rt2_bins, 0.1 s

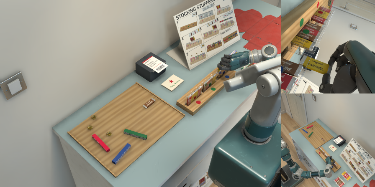R 454 -508 132, 93 2 -36, -1 100 3, 10, tips 17 29 106, 18 63 108, 6 44 65, -10 42 57, -21 41 52. Base. Camera -89 588 1149, 48 -49 -73, -72 -69 -2

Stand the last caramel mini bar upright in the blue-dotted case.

0 128 128 120 126 128 128 238 128 128 128 128 128 128 128 128 128 128 128 128 128 128 128 128 128 128
